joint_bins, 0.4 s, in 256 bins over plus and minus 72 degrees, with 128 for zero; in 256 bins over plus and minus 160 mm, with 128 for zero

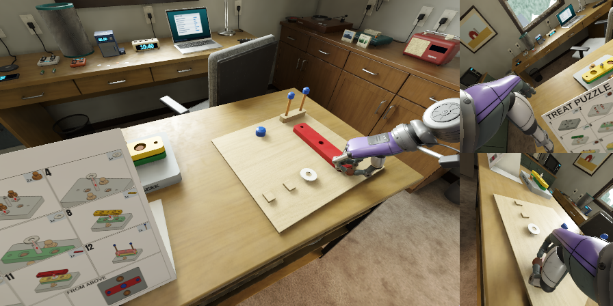R joints 108 111 -101 102 128 -47 -72, 321 -484 22, 0 0 -100, 75 66 0, 7, tips 17 32 105, 18 66 107, 6 44 68, -10 42 61. L joints 143 82 -70 105 89 -95 23, 453 398 348, 0 0 -100, -100 0 0, 96, tips 15 12 123, 21 -106 124, 4 -106 125, -13 -107 122. Torso joints 358. Base. Head -27 45. Camera 179 -37 439, 62 -32 -71, -46 -89 0

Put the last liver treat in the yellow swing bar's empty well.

123 124 144 143 116 129 153 16 128 128 128 128 128 128 128 128 128 128 128 128 128 128 128 128 128 128 128 255 128 128 128 128 128 128 128 128 128 128 128 128 128 128 128 128 128 128
